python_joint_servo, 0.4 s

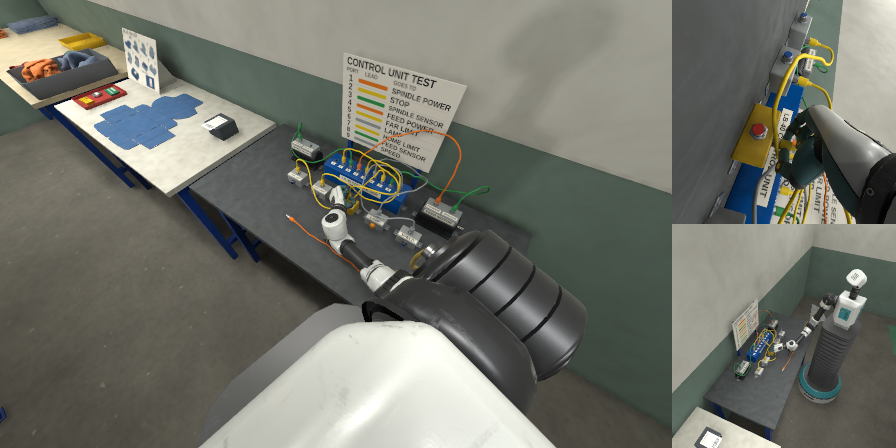R joints 6 14 62 -79 -42 34, 477 -480 60, 3 -94 -35, 100 0 9, 3, tips 15 34 106, 18 58 108, 7 46 61, -10 44 55, -22 43 50. Torso joints 438. Base. Head -39 55. Camera 47 -50 730, 44 -36 -82, -63 -77 0
arm.servo_j([0.106, 0.246, 1.082, -1.378, -0.727, 0.592])
arm.gripper.move(0.003)
arm.move_thumb(0.015, 0.034, 0.106)
arm.move_index(0.018, 0.058, 0.108)
arm.move_middle(0.007, 0.046, 0.061)
arm.move_ring(-0.010, 0.044, 0.055)
arm.move_little(-0.022, 0.043, 0.050)
torso.move(0.438)
base.move(0.000, 0.000, 0.000)
head.move(-0.686, 0.959)

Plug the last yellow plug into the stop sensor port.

arm.servo_j([0.100, 0.228, 1.112, -1.368, -0.741, 0.558])
arm.gripper.move(0.025)
arm.move_thumb(0.015, 0.017, 0.111)
arm.move_index(0.015, 0.082, 0.114)
arm.move_middle(0.007, 0.043, 0.071)
arm.move_ring(-0.010, 0.041, 0.062)
arm.move_little(-0.021, 0.039, 0.057)
